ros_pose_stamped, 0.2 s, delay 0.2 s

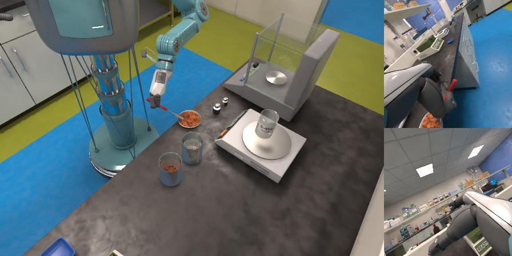R 495 -78 486, 9 99 -10, 92 -5 38, 96, tips 15 -12 123, 21 106 124, 4 106 125. L 369 244 80, 4 -13 -99, -98 19 -6, 1, tips 18 -34 106, 19 -55 108, 7 -45 65. Camera 1074 281 780, -64 10 -76, 11 99 4
right_pose: {position: {x: 0.4950, y: -0.0779, z: 0.4857}, orientation: {x: -0.442, y: -0.596, z: -0.573, w: 0.347}}
right_gripper: {position: 0.0960}
right_thumb: {thumb_x: 0.0150, thumb_y: -0.0120, thumb_z: 0.1231}
right_index: {index_x: 0.0212, index_y: 0.1056, index_z: 0.1243}
right_middle: {middle_x: 0.0040, middle_y: 0.1063, middle_z: 0.1253}
left_pose: {position: {x: 0.3692, y: 0.2436, z: 0.0804}, orientation: {x: 0.633, y: -0.771, z: 0.061, w: 0.026}}
left_gripper: {position: 0.0008}
left_thumb: {thumb_x: 0.0176, thumb_y: -0.0340, thumb_z: 0.1065}
left_index: {index_x: 0.0190, index_y: -0.0550, index_z: 0.1080}
left_middle: {middle_x: 0.0065, middle_y: -0.0447, middle_z: 0.0655}

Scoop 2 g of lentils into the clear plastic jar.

right_pose: {position: {x: 0.4951, y: -0.0778, z: 0.4857}, orientation: {x: -0.442, y: -0.596, z: -0.573, w: 0.347}}
left_pose: {position: {x: 0.3775, y: 0.2512, z: 0.0570}, orientation: {x: 0.633, y: -0.773, z: 0.042, w: 0.010}}
left_gripper: {position: 0.0003}
left_thumb: {thumb_x: 0.0176, thumb_y: -0.0355, thumb_z: 0.1055}
left_index: {index_x: 0.0197, index_y: -0.0509, index_z: 0.1059}
left_middle: {middle_x: 0.0065, middle_y: -0.0443, middle_z: 0.0652}
